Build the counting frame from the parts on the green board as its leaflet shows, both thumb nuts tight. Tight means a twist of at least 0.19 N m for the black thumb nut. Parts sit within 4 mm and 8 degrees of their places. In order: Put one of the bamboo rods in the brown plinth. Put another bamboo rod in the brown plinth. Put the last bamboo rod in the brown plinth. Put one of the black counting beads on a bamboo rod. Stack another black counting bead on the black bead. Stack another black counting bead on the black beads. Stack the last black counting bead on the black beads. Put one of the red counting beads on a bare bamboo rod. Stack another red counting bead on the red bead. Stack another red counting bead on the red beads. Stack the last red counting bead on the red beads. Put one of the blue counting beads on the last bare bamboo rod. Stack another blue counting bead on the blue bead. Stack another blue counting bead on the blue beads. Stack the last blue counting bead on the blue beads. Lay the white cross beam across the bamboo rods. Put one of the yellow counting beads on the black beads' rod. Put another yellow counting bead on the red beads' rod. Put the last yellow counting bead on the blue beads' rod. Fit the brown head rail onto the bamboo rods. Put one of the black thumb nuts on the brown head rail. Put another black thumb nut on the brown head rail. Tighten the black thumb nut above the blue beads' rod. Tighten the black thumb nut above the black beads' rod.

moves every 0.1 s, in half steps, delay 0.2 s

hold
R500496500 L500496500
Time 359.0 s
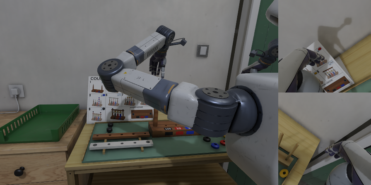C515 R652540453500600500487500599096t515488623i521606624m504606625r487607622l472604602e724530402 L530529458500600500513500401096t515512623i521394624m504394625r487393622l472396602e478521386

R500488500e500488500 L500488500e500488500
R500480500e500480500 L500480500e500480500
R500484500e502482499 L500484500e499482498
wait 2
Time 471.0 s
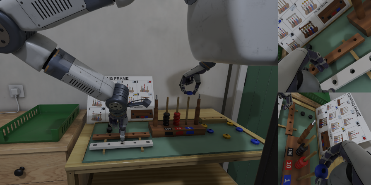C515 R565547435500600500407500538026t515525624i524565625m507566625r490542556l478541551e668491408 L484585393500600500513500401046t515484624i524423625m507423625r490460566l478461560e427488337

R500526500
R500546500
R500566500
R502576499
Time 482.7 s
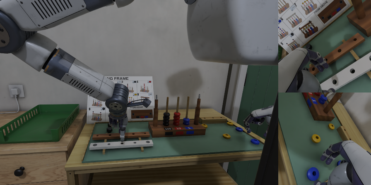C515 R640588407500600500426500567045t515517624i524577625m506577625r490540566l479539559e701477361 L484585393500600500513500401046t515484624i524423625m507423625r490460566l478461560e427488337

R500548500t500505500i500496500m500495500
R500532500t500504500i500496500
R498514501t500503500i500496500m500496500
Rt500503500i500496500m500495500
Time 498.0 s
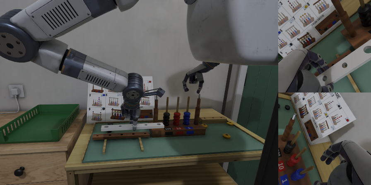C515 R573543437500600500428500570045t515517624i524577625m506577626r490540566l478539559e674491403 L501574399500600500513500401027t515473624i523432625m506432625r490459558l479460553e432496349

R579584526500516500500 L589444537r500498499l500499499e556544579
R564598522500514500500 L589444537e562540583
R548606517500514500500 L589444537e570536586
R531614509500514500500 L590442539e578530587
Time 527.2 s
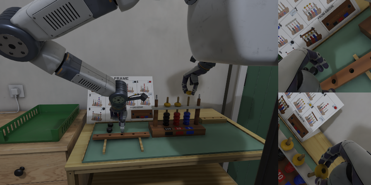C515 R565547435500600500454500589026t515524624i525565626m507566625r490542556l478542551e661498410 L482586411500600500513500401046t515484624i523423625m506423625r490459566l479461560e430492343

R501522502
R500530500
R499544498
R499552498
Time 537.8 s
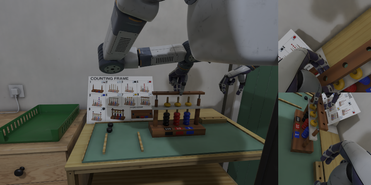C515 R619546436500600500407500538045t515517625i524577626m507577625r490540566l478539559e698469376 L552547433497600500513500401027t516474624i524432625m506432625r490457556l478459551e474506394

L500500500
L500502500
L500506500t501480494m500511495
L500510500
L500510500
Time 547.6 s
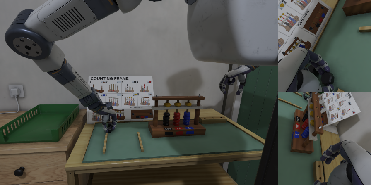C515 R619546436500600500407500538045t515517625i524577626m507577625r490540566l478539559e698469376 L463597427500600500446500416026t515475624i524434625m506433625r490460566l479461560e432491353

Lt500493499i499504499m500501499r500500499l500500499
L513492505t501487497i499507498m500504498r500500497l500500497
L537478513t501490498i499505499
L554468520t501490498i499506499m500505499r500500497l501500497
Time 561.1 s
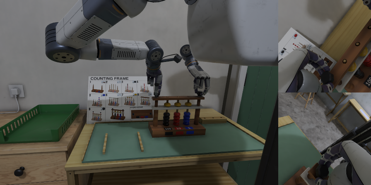C515 R580548437500600500535500406027t515523624i524564626m506567625r490540566l478539559e635475428 L523548429499600499467499406022t516471624i523434625m506434625r490457556l478458551e441495371

R498500501500582500500t501510497i499495498m500493497r500500497 L498500501501582497500
R498498501501580502500t501509498r500500497l501501497e566504475 L496500502499582498500t500485496
R498498501501580502500r500500497 L496500502499580498500
R500500500501582502500t501510498i499495499r500500497l500500498 L499500503499582498500
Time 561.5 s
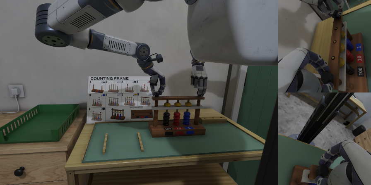C515 R580548437501600500467500406023t515526624i524563625m506565625r490540563l479540556e651477423 L523548429499600500414499448022t516471624i523434625m506434625r490457556l478458551e436481372

R500500500500590500500t501512497i499494499m499493498r500500497l500500498e573492463 L499500503499590498500
R500498500500596500500i499495499l500500498 L499500503499598498500
R501500502500598500500t501513497i499494498m500492497r500501497l500501498 L499500503499602498500
R501500502501594502500t501515497i498493498m500491497l500501498 L501500502500598500500
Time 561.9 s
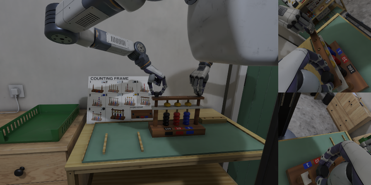C515 R580548437501600500424501435022t515527624i524563625m506565625r490540559l479540553e661477418 L523548429499600500400499498022t516471624i523433625m506434625r490457556l478458551e439481377

R503500501502590499500e549472468 L501500502498592501500e559502563
R503500501502584499500t501514496r500501499l500501499 L501500502498584501500
R503500501500576500500m500490496e527490478 L501500502498576501500
R502500499500572500500e526524472 L500500500500574500500
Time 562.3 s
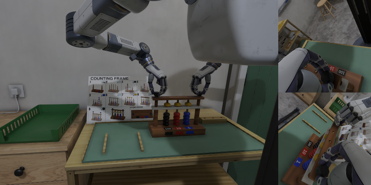C515 R580547437501600500400501494022t515528624i524564625m506566626r490541557l478541551e673474410 L523548430500600500419500559022t516471624i523434625m506434625r490457556l478458551e449483389

R502500499502574499500t501513496r499501499e523558465 L500500500500576500500e553488545
R503500501502580499500e514584460 L500500500501580502500e556478546
R503500501504588498500e499600461 L501500502501586502500
R505500502503602496500 L502500499501598502500
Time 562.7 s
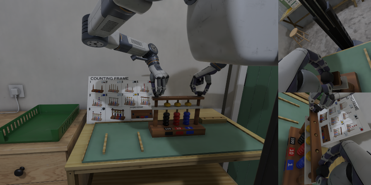C515 R579548437500600499410500543022t515528624i524564625m506566626r490542556l478542551e678477405 L523548430501600500460500592022t515471624i523434625m506434625r490457556l478458551e460482398

R505500502501614497500 L502500499498610501500e562482537
R504500503502620499500 L502500499498616501500e558458537
R504498503503606496500 L500500500498604501500e549446532
R504498500503564496500 L500498500499562503500
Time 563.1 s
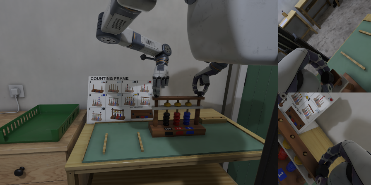C515 R579548437499600499469501595022t516527624i524564625m506565625r490542556l478542551e671498401 L523548430501600500538500592022t515471624i523434625m506434625r490457556l478458551e474476408

Rt499509498i499495499m500494498 L500498500501524502500t500489497i500505499m500505498
R503498501t499502500i500499500m500499500 Lt500497500i500501500m500501500
R503496501499500498500t499499500i500501500m500502500 L499498498t501501500i500498500m500498500
Rt500497500i500504500m500504500 Lt501503500i500496500m500496500
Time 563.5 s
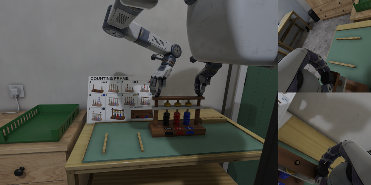C515 R579548437500600500497500600023t517526624i524564626m507565626r490542556l478542551e664504403 L523548430500600500563500578023t514472625i523434625m506434625r490457556l478458551e478471410

Rt499494500i500509500m500508500r500500501l500500501 Lt501507499i500493500m500493500r500501501l500500501
Rt499494500r500500503l501498503 Lt501507499i500495500m500495500r500502504
Rt499497500r500499503l501497504 Lt500504500l501502505
R499500498500498500500t499500500r500498507l500499503 L500500500499498498500i500499500r500501506l500501503
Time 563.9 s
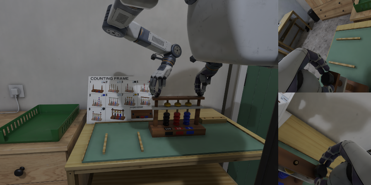C515 R580547437500600500498500600037t516520624i524572626m507572626r490542557l478541552e664503404 L523547430499600500562500578036t515479624i523428625m506428625r490458557l478458552e478471410

R499502498500468500500i499500500l500500502 L502500499499468498500l501503504
R500502500500424500500r500500504l500500502 L502500499500424500500r500500502l501502503e477512489
R500502500500394500500r500500502 L502500499500394500500r500500502l501501503
R502502499498386501500r500500502l500500502 L503500501500388500500r500500502
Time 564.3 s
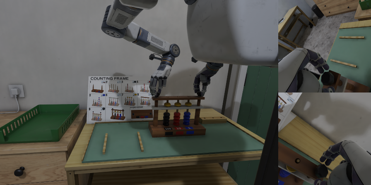C515 R580547437500600500484500599038t515520624i524574626m507574626r490540564l478540555e666502403 L523547429500600500551500586038t515480624i523427625m506427625r490459563l479461556e477472409

R499500498499392503500e544424499 L500500500500394500500e441514466
R498498501499404503500l501500502e523410520 L497500499500404500500r500500502l500500501
R498498501499412503500e502400537 L497500499499412498500
R501498502499420503500e487404542 L499500498499420498500r500501501
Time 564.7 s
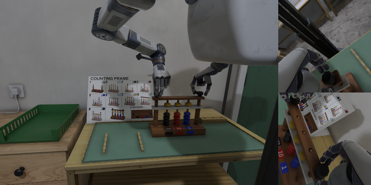C515 R580548436501600500417501555038t515520624i523574626m507574626r490540566l478540558e678484402 L524547430499600500472500596038t515480624i523427625m506427625r490459565l479461559e465475403

R502498504499426503500l500500501 L500500500502426499500
R502498504499430503500 L500500500502430499500
R501500502498424501500 L500500500502424499500e448496456
R498500501498414501500 L500500500500414500500
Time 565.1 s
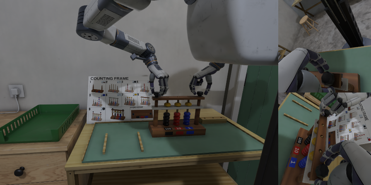C515 R580548437501600500401501512038t515520624i523574626m507574626r490540566l478540559e676472408 L524547430499600500431500573038t515480624i523427625m506427625r490460566l479462559e456476397

R498498501499406503500 L500498500500408500500
R497498499499402503500e440516540 L499500498501406497500e445484442
R497500499500404500500 L497500499502406499500e456466455
R498500501500412500500 L497500499502414499500
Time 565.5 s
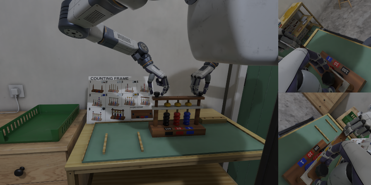C515 R580548437500600500411500454038t515520624i523574626m507574626r490540566l478540559e669475413 L524547430499600499402499521038t515480624i523427625m506427625r490460566l479462559e446475387

R501500502500422500500 L502500499502424499500
R501500502500430500500 L504500498499432498500e482492477
R501500502502432499500 L504498498499432498500e487526473
R500500500501428497500 L503500496500426500500e486562462
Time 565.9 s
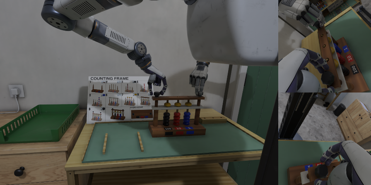C515 R580547437499600500451499413038t515520624i523574626m507574626r490540566l478540559e657477420 L523548430499600500406499465038t515480624i523427625m506427625r490460566l479462559e439469380

R500500500501422497500 L499500498501420502500e493588459
R497500499499416498500 L496500502501416502500e507596468
R500502500500406500500e436484520 L497500504501404502500
R501502502500396500500t500505500i500493500m500494500 L500500504503392501500t500494500i500503500m500504500
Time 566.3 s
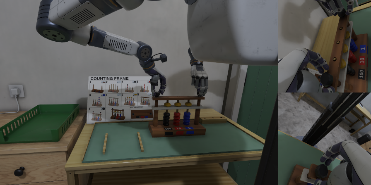C515 R580547437500600500501500400038t515520624i523574626m507574626r490540566l478540559e645476425 L524547429500600499435499424038t515480624i523427625m506427625r490460566l479462559e436479374

R501500502500388500500 L502498504503386501500
R500500500500396500500t500505500i500493499m500494499e450482511 L501500502501394502500t500495500i500503500m500504500
R500500500502434499500t500504500i500493499m500494499 L500500500501432502500t500495500i500503500m500504500
R500500500502472499500t500504500i500494500m500494500 L500500500501470502500t500500499i500503501m500504501
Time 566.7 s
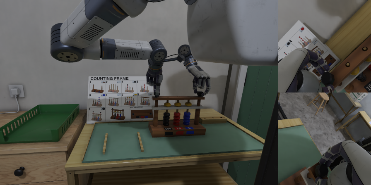C515 R580547437499600499567500426028t515525624i523568626m507569626r490540566l478540559e633474428 L524547429501600500503500400030t515475625i523430625m506431625r490460566l479462559e443495375

Rt500501500i500499500m499500500 L500502500t500501499i500503500m500504500
R498500501500510500500t500508498i500498499m500498499r500500499l501500499 L500502500498510501500t500501500i500504500m501500500
R498502501500550500500t501515496i499494497m500495497r500500497l501500497 L500504500498550501500t500501500i500505500m500499499
R500502500500590500500t501517495i499491497m500493497e532520493 L499502498498590501500
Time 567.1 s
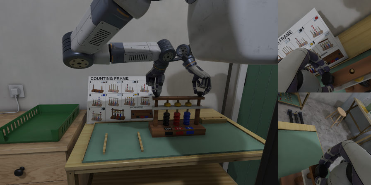C515 R580547437500600500580500440025t516526625i524566626m506566625r490540566l478540559e630472429 L524547430501600500522500402027t515475624i523434625m506434626r490460566l479462559e449500378

R502500499500610500500m499492497r500500497l501500497 L499500498500610500500t500496499i500501499m500503499l500499500
R502500499500610500500t502516495i498490497m499491497r500500497e562514486 L499500498500612500500t501489498i499504498m500507498r500499498l500499498e448428472
R502500499500600500500i498491498l500500498 L499500498499602498500t501483496i499507497m500509497r500500497l501500497e465424492
R500500500500590500500r500500497l500500498 L499498498499590498500i499508497r500500497l501500497
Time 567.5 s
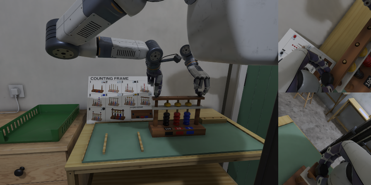C515 R580548437500600500534500406022t514528624i524565625m506565625r490540562l479540556e635475428 L524548429499600499466499406025t515474624i524435625m506434625r490460566l479461559e441492373

R500500500500582500500t503516496l500500498 L500498500501582497500i499508498m500509497r500500497l501499498
R500500500501578502500r500501497l500501498e564504476 L500498500501578497500r500500497l501499498
R499500498501576502500 L498498501499576498500r500500497l500500498
R500500500501576502500 L498498501499578498500m499509497r500500497l500500498
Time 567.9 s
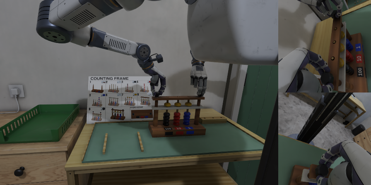C515 R580548437501600500466500406022t515528624i524565625m506565625r490540559l479540553e651477423 L524548429499600500414499449023t515473624i523435625m507435625r490460561l479460555e437478374

R500500500500584500500t502517495i499491497m500493497r500501498l500501499e568496465 L500498500499586498500e525498539
R500500500500592500500 L500498500499594498500r500499497l500499498
R500500500500596500500 L501498502499598498500
R500500500501598502500m500493498r500502499l500500499e561474461 L501498502499598498500e556512560
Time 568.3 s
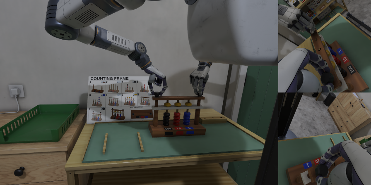C515 R580548437501600500426501433022t515528624i524564625m506564625r490541557l478541552e660477418 L523548429499600500400499496023t516473624i523435625m506435625r491460559l479460553e439477379

R500500500503596501500 L501498502500596500500r499499499l500499499
R500500500501584502500e532462480 L501498502500586500500
R500500500501574502500e526482481 L502498499500576500500
R499500498498570501500e524512477 L500498500500572500500t499485496m500508497r500498499
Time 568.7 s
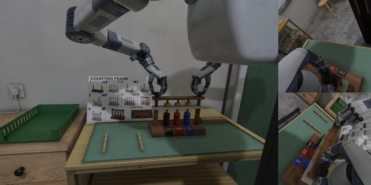C515 R580548437501600501400501492022t514528624i524564625m506565625r490543556l478541551e673472411 L523548429500600500418500558023t516473624i523435625m506435625r490459557l479459551e449479390

R499500498500572500500e521552470 L500498500501574502500
R499500498500578500500e517582463 L503498501501578502500
R500500500500584500500t505517495e506596462 L503498501501582502500
R501500502502592499500 L502498499501592502500
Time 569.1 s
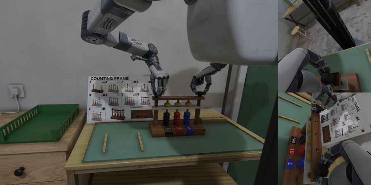C515 R580548437501600500409501540021t513528624i524564625m506565625r490543556l478541551e677474406 L523548429501600500457500590023t516473624i523435625m506435625r490457556l478458551e459479398

R501500502502604499500 L502498499501602502500e563482538
R500500500502614499500 L502498499501612502500t498485496
R500500500502614499500 L502498499501614502500e553456532
R500498500502584499500 L502498499499584503500
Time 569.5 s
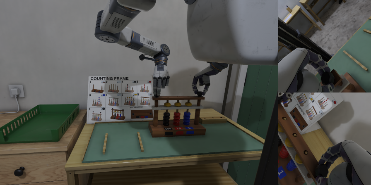C515 R580548437500600500452500588022t515528624i524564625m506564625r490543556l478541551e676490402 L523548429501600500520500598023t516473624i523436625m506435625r490457556l478458551e470477406

Rt503515496i498492498m500494497 Lt498487496i499506498m500507497
R500498500499510498500t501506499i499497499m500497499 L502496499501510502500t499495499i500503499m500503499
R500496500499502498500t500499500i500501500m500501500 L502494499t500501500i500499500m500499500
Rt500497500i500503500m500503500 Lt500503500i500497500m500497500
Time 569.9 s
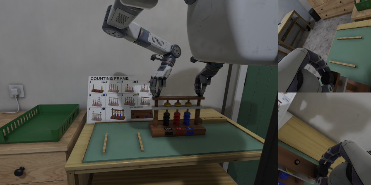C515 R580548437499600500497500600022t515527624i524564625m506565625r490543556l478541551e665501405 L523548429500600499562500578023t516473624i524435625m506435625r490457556l478458551e478472410

Rt500496500i500505500m500505500 Lt500504500i500496500m500496500
Rt500494500i500507500m500508500r500498504l500499503 Lt500506500i500493500m500493500r500502503l500500502
Rt500496500m500506500 Lt499504500m500495500r500501503l500501503
Rr500498507l501498506 Lt499502500r500502506l501503504
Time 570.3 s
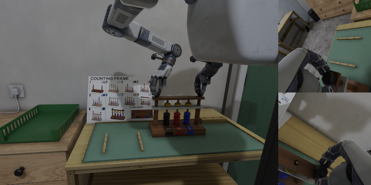C515 R580547437500600500497500600030t515523624i524568625m506569625r490543556l478541551e664501405 L524547429500600500562500578031t516477624i524431625m506431625r490457556l478458551e478471410

R500502500500484500500l501499504 L498502501500482500500i500499500l501502505
R500502500500442500500 L500502500500442500500l500500503e483506493
R500502500499406498500r500500502l500500502 L500502500500406500500r500500502l500500503
R502502499500390500500r500500502 L500502500500392500500r500500502
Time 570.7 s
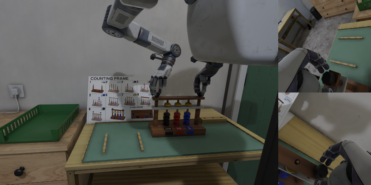C515 R580547437500600500489500599038t515520624i524573625m506573625r490541563l478539557e665500405 L524547429500600500555500583038t515480624i524427625m506427625r490459562l479461557e477472410

R502502499498392501500l500500502 L498502501500392500500r500500502e443518470
R500500500499400503500r500500502e532418507 L497502499499402498500r500500502l500500501
R498498501499410503500e509404529 L498500501499412498500
R501498502499416503500e493406537 L498500501500418500500
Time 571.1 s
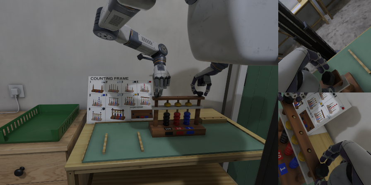C515 R580548436501600500426501568038t515520624i524573625m506573625r490541565l478539559e677489401 L524548430499600500487500599038t515480624i524427625m506427625r490459564l479461559e469475405

R502498504499424503500 L498500501500422500500
R502498504499430503500 L499500498502428499500
R501500502498428501500e476492523 L499500498502428499500e445496455
R500500500500418500500 L499500498502420499500
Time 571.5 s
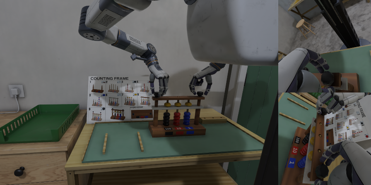C515 R580548437501600500402501518038t515520624i524573625m506573625r490541566l478539559e677473407 L523548430499600499436500577038t515480624i524427625m506427625r490459565l478461559e458476398

R500500500500408500500 L500500500502410499500
R497500499498404501500e445518538 L500500500500406500500e444486445
R497498499498404501500 L500500500500406500500e452472452
R498498501498408501500 L500500500502410499500e461460461
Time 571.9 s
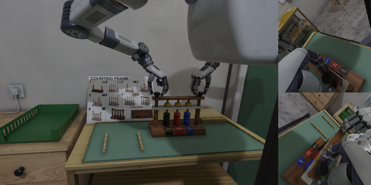C515 R580548437500600500411501454038t515520624i524573625m506573625r490541566l478539559e668475414 L524548430499600500402499521038t515480624i524427625m506427625r490459565l478461559e444475386

R500500500500418500500 L499500498502418499500
R500502500500428500500 L501498497502428499500
R502502499500432500500 L503498496499434498500e483508475
R500500500499430498500 L504500498499432498500e483550464
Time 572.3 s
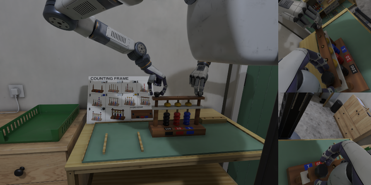C515 R580548437499600500451500413038t515520624i524573625m506573625r490541566l478539559e655476421 L523548429499600500407499464038t515480624i524427625m506427625r490459565l478461559e439468380

R498500501501426497500 L500502500500424500500e489582459
R498500501502420499500 L498500501503418501500e499594461
R500500500500412500500 L496498502503410501500e515592475
R501500502500400500500t500501500i500499500m500499500 L499500503501398502500t500499500i500501500m500501500
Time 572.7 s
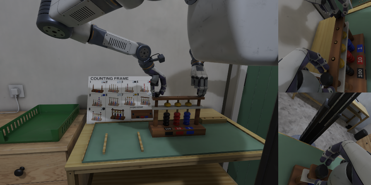C515 R580548437500600500493500400038t515520624i524573625m506573625r490541566l478539559e646476425 L524548429500600499430499429038t515480624i524427625m506427625r490459565l478461559e437476375

R501500502502390499500t500505500i500495500m500495500e437480517 L500500504501388502500t500495500i500505500m500505500
R501500502502386499500 L502500504501384502500
R500500500499412498500t500505500i500495500m501495500 L501500502501410502500t500496500i500505500m500505500e560552542
R500500500499454498500t500504500i500495500m501495500 L502500499501452502500t500497500i500505500m500505500
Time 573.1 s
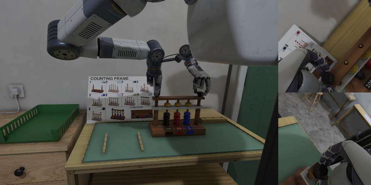C515 R580548437499600500567501426030t515524624i524569625m506570625r490541566l478539559e632473429 L523548430501600499503499400030t515476624i524430625m506431625r490459565l478461559e445497376

R500500500t500504500i500495500m500495500 Lt500499500i500505500m500505500
Rt500499500i500495500m500495500 Lt500501500i500505500m500505500
R500500500500528500500t500505499i499499499m500499499r500500499 L500502500498528501500t500499500i500501500m500501500
R500502500500572500500t501512497i499496498m500496498r500500497l501500498e522514496 L500502500498572501500t501491498i499503499m500503498r500500499l501500499
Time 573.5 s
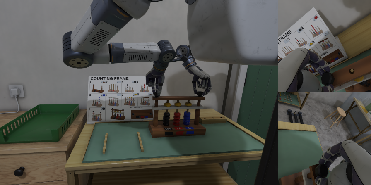C515 R580548437500600500581500441024t515526625i524565626m506566626r490541566l478539559e629471429 L524548430500600500524500403026t515475624i524435626m506435626r490459565l478461559e450500379

R498502501500602500500t502518495i498493498m499493497 L499502498498602501500t501485497i499506498m500506497r500500497l501500497
R499500498500612500500r500500497l501501497 L498500496500612500500t501483495i499508497m500508496
R499500498500606500500i498491498m499492497r500500497e566514484 L499500498501608497500t500485496r500500497l501500497e458428478
R500500500500592500500m500492497l500500498 L499500498501594497500t500485496i498509497m499509497r500500497l501500498e473426500
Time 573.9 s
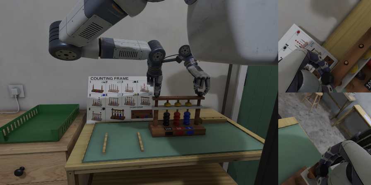C515 R580548437500600500543500410022t515528624i524565625m506566625r490541564l479539557e633474428 L524548430499600499475499403022t516473624i524436625m506435625r490459563l479461557e442493374

R500500500500582500500r500500497l500500498 L500498500499582498500l500500498
R499500498501578502500l500500498 L497498499499578498500m500509497r500500497l500500498
R500500500501576502500r499500497l500501498e562498477 L498498501499576498500
R500500500500574500500 L498498501499576498500t500485496i499509498r500499497l500499498
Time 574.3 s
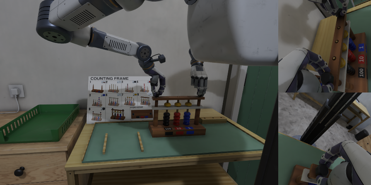C515 R580548437500600500473500404022t515528624i524565625m506565625r491540560l479540554e649477423 L524548429499600499418499443022t516473624i523436625m506436625r490459560l479461554e437478374

R500500500500578500500r500501498l500501498 L498498501499580498500
R500500500500586500500 L498498501499588498500e530508539
R500500500500594500500 L500498500499594498500t499485496r499499499l500499499
R500500500502598499500t501516495r500501499l500501499 L500498500500598500500
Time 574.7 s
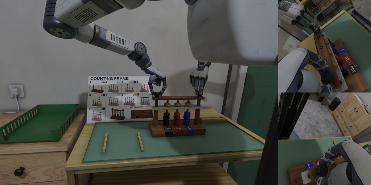C515 R580548437500600500427500432022t515528624i523565625m506565625r490541558l478541552e662476418 L523548429499600500400499494022t516473624i524436625m506436625r490459557l479460552e440477380

R500500500502598499500e557466466 L500498500500600500500e559512563
R500500500503588501500 L501498502498590501500
R501500502501580502500r499501499 L501498502498580501500
R500500500501570502500e523490482 L501498502498570501500e550496545
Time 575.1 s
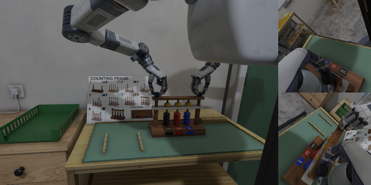C515 R580548437501600500400501491022t515528624i523565625m506565625r490542557l478542551e673471411 L523548429500600500418500557022t515473624i524436625m506436625r490458557l478459552e450479391

R500500500500568500500e522524476 L501498502500570500500
R500500500500572500500e522560467 L501498502500574500500
R500500500500578500500e515588462 L501498502501580502500
R500500500502586499500e501604462 L503498501499586503500
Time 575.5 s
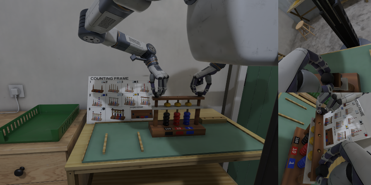C515 R580548437500600500408500538022t514528624i523564625m506565625r490543556l478542551e678474406 L523548429501600500454500589022t515473624i524436625m506436625r490458557l478459552e460478399

R501500502502600499500e480608472 L502498499499598503500
R501500502502614499500 L502498499501610502500
R501500502502620499500 L502498499501618502500e558476532
R503498501502606499500 L503498501501604502500t498484495r500499499l500499499e550456529
